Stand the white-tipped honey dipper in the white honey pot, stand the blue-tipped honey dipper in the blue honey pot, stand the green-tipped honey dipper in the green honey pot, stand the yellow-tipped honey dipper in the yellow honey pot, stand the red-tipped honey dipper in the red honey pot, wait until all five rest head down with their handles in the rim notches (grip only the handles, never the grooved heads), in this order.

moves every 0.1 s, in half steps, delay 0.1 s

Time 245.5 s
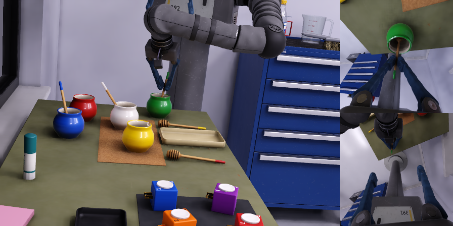C516 R506534661500600501401500511124e425489663 L508593644513588546404500527006e583544622

hold
hold
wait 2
L501490497
L505478493499502503491e505494497
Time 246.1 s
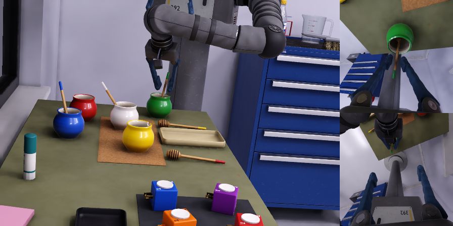C516 R506534661500600501401500511124e425489663 L508593644513588546404500527024e583544622

L516466471494510515500
L531466448489522529500
L541482429481538547500
L545502424471552560500
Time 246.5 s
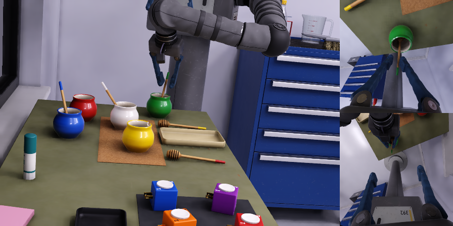C516 R506534661500600501401500511124e425489663 L512588638507591541407491535015e591541621

L546518422464560563500
L547526421457562563500
L547530421452562557500
L546532422447560553500
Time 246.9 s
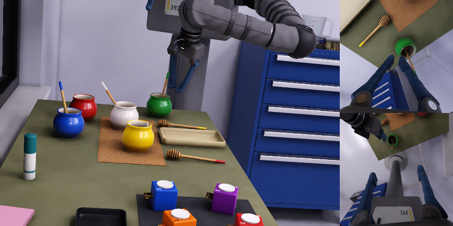C516 R506534661500600500401500511124e425489663 L519591624483596523432472568015e614543626

L541532429442560548500
L536532434440558545500e611528575
L531536446446550535500
L525536459455538525500
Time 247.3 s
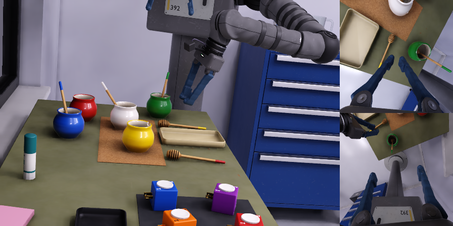C516 R506534661500600500401500511124e425489663 L526596612460592501469485594015e633547637

L515532473470522517500
L508522486484510509500
L503512494
hold
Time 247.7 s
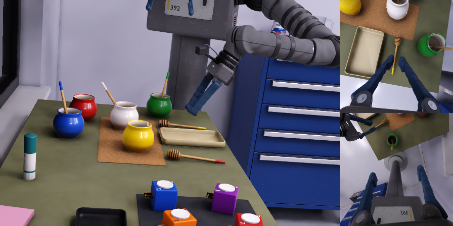C516 R506534661500600501401500511124e425489663 L529601607451587492483499598015e639549643

L500502500500500500500
hold
hold
L499512503
L499524503
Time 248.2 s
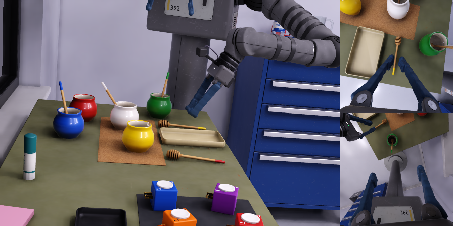C516 R506534661500600501401500511124e425489663 L529602607451587492483500599015e639549643

L499538503
L499542503
L500542500
L500538500
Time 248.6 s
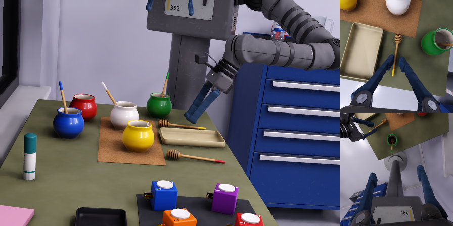C516 R506534661500600501401500511124e425489663 L529609608451587492483499599015e638552644

L502530499
L500520500
L500512500
hold
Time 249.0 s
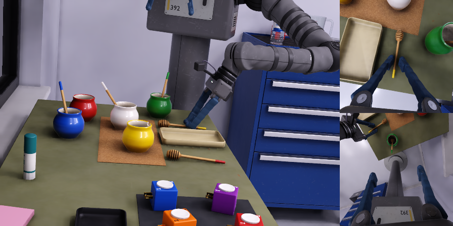C516 R506534661500600501401500511124e425489663 L529612608451587492483500599015e638554645

hold
L500506500500500500493
hold
hold
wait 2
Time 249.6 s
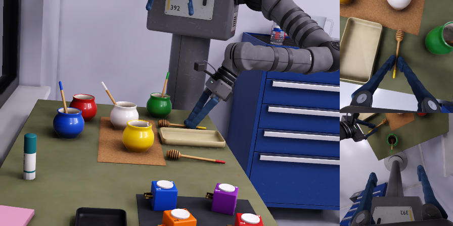C516 R506534661500600501401500511124e425489663 L529613607451587491483500599006e638554645

L499506503500500500497
hold
hold
hold
